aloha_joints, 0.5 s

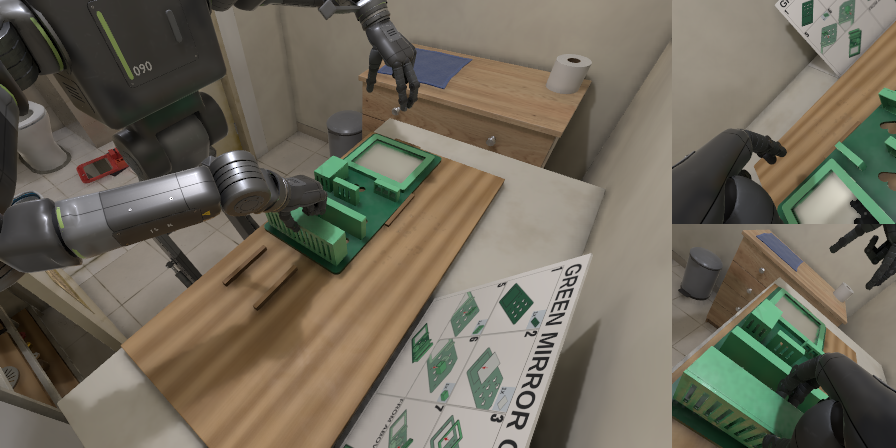R joints 70 35 -88 100 94 -47 -34, 398 -6 952, 0 7 -100, -1 100 7, 28, tips 16 23 124, 24 67 125, 6 64 125, -10 43 56, -22 41 51. L joints 29 71 -21 129 62 -77 33, 397 302 1077, 0 0 -100, -98 21 0, 95, tips 15 8 124, 24 -102 125, 6 -102 125, -10 -41 66, -22 -39 60. Torso joints 392. Base. Camera 748 -315 1440, -44 51 -74, 79 60 -6
[0.514, 1.243, -0.369, 2.252, 1.090, -1.337, 0.581, 0.99, 0.015, 0.008, 0.124, 0.024, -0.102, 0.125, 0.006, -0.102, 0.125, -0.010, -0.041, 0.066, -0.022, -0.039, 0.060, 1.225, 0.603, -1.537, 1.750, 1.635, -0.823, -0.588, 0.29, 0.016, 0.023, 0.124, 0.024, 0.067, 0.125, 0.006, 0.064, 0.125, -0.010, 0.043, 0.056, -0.022, 0.041, 0.051, 0.392, 0.000, 0.000, 0.000]

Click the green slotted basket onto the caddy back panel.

[0.512, 1.244, -0.368, 2.252, 1.091, -1.335, 0.580, 0.99, 0.015, 0.009, 0.124, 0.024, -0.102, 0.125, 0.006, -0.102, 0.125, -0.010, -0.041, 0.065, -0.021, -0.039, 0.059, 1.226, 0.602, -1.538, 1.748, 1.636, -0.825, -0.588, 0.11, 0.018, 0.054, 0.115, 0.022, 0.054, 0.121, 0.005, 0.053, 0.120, -0.011, 0.043, 0.055, -0.022, 0.041, 0.051, 0.392, 0.000, 0.000, 0.000]
